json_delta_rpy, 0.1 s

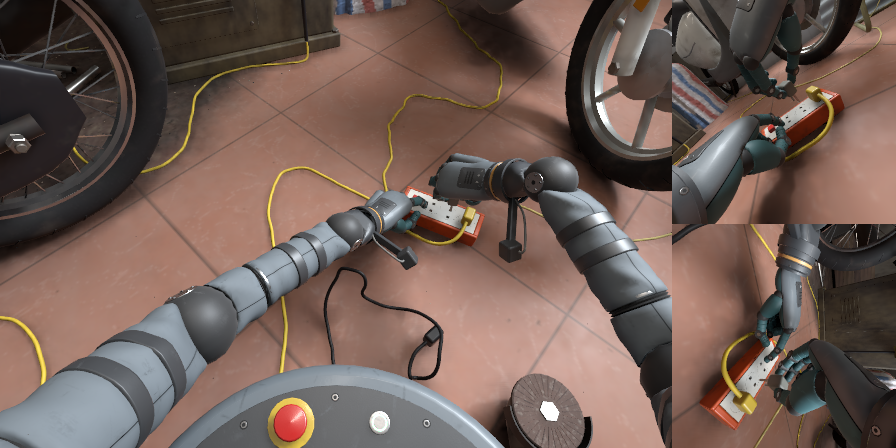R 554 -227 100, 48 -23 -84, 35 93 -6, 14, tips 13 31 124, 23 59 125, 4 61 126, -12 54 122, -28 57 109. L 534 -140 20, 18 -29 -94, -77 55 -32, 0, tips 33 -78 94, 29 -111 120, 5 -40 64, -10 -38 59, -22 -38 55. Camera 123 -1 641, 56 0 -83, -1 -100 0

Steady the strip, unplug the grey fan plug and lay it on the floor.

{"right": {"position": {"x": -0.8, "y": -1.0, "z": 2.7}, "grip": 0.00}, "left": {"position": {"x": 0.5, "y": -0.8, "z": 1.8}}}
